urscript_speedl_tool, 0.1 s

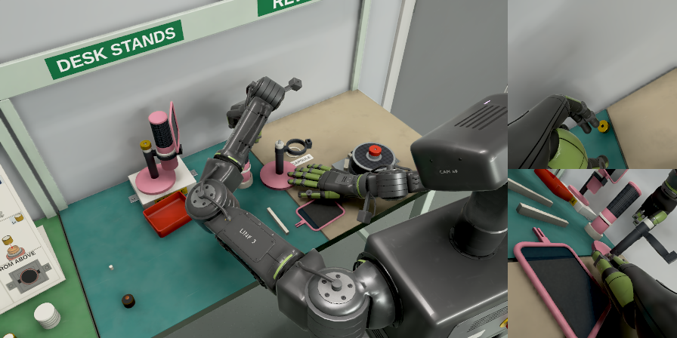R 140 883 749, -26 94 23, -83 -34 44, 31, tips 56 104 75, 27 144 96, 4 155 100, -17 145 98, -40 122 85. L -44 765 904, 0 100 1, 59 1 -80, 39, tips 15 -19 124, 24 -74 125, 6 -74 125, -10 -40 66, -21 -39 60. Base. Camera 1647, -3 71 71, 100 4 0

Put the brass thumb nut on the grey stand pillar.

speedl(in_tool([-0.003, -0.001, 0.001, 0.00, 0.00, 0.00]), a=5) # right
rq_move(214) # right
set_thumb([0.000, 0.000, 0.000]) # right
set_index([0.000, 0.000, 0.000]) # right
set_middle([0.000, 0.000, 0.000]) # right
set_ring([0.000, 0.000, 0.000]) # right
set_little([0.000, 0.000, 0.000]) # right
speedl(in_tool([0.006, -0.069, 0.054, -0.01, 0.00, -1.13]), a=5) # left
rq_move(150) # left
set_thumb([0.000, 0.000, 0.000]) # left
set_index([0.000, 0.000, 0.000]) # left
set_middle([0.000, 0.000, 0.000]) # left
set_ring([0.000, 0.000, 0.000]) # left
set_little([0.000, 0.000, 0.000]) # left
set_base([0.000, 0.000, 0.00])
